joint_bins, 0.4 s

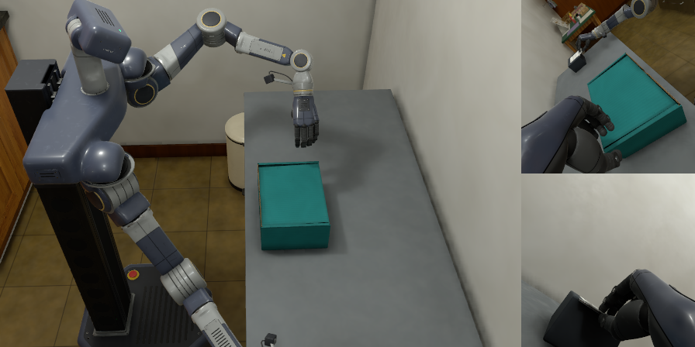R joints 39 44 26 37 91 -58 -111, 640 -560 880, 88 -1 -47, 47 0 88, 0, tips 15 40 124, 20 53 126, 3 54 126, -13 52 121, -28 49 109. L joints 35 106 -109 60 -31 70 104, 566 149 984, 1 0 -100, -2 100 0, 29, tips 15 -25 124, 21 -69 126, 4 -69 125, -12 -69 121, -27 -72 109. Torso joints 532. Base. Camera 415 -1113 2044, 2 72 -69, 100 -3 0

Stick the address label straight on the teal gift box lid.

128 129 128 128 128 128 129 1 128 128 128 128 128 128 128 128 128 128 128 128 128 128 128 128 128 128 128 128 128 128 78 128 128 128 128 128 128 128 128 128 128 128 128 128 128 128 128 128 128 128
